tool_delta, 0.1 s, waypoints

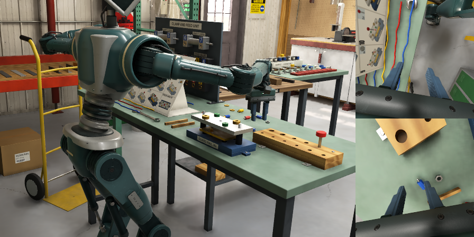R 347 441 1568, 1 100 -2, -95 1 -31, 40. L -311 325 1933, 0 100 0, -81 0 -58, 50. Base. Camera 506, 1 28 96, 100 -3 0

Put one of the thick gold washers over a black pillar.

R500499499 L500500500 B508516516
